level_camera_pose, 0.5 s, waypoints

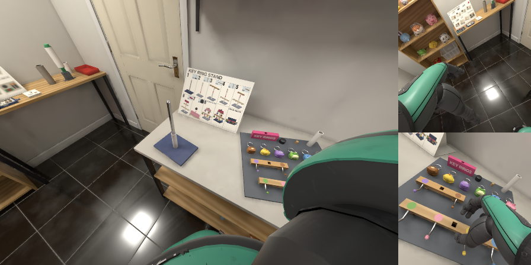R 433 519 228, -29 96 5, 17 0 99, 43, tips 15 18 125, 24 75 125, 6 75 125, -10 40 66, -22 39 59. L -517 103 -70, 11 98 17, 86 -1 -50, 96, tips 15 12 123, 21 -106 124, 4 -106 125, -13 -107 122, -28 -104 102. Base. Head -25 43. Camera 1379, 2 71 70, 100 -2 0
R608630307471596505517500599043t500500500i500500500m500500500r500500500l500500500 L371526233511598517586499450096t500500500i500500500m500500500r500500500l500500500 B500500500 E500500

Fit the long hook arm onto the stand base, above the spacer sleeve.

R606637307471596505517500599043l500501500 E500499
